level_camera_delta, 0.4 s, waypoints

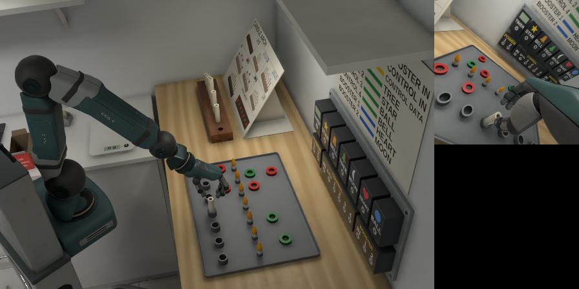R -96 1033 1023, 0 100 0, 100 0 0, 27, tips 15 26 124, 24 68 125, 7 68 125. Base. Camera 1131, -5 64 77, 100 7 0

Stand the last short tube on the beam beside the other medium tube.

R500504496499500499501t500500500i500501500m500500500 B500500500
